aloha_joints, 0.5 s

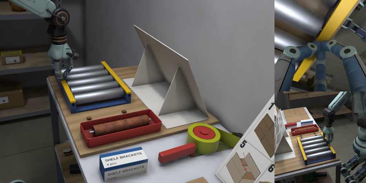R joints -18 1 113 -4 55 -160, 369 112 84, 2 0 -100, -100 0 -2, 0, tips 0 -6 147, 6 3 146, -5 4 147. Torso joints 151. Base. Camera 182 -938 596, 41 78 -48, 90 -43 7
[-0.306, 0.009, 1.964, -0.078, 0.967, -2.795, 0.00, 0.000, -0.006, 0.147, 0.006, 0.003, 0.146, -0.005, 0.004, 0.147, 0.151, 0.000, 0.000, 0.000]

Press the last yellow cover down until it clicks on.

[-0.310, -0.031, 1.929, -0.078, 1.051, -2.796, 0.00, 0.000, -0.003, 0.143, -0.001, -0.001, 0.140, 0.002, -0.002, 0.141, 0.151, 0.000, 0.000, 0.000]
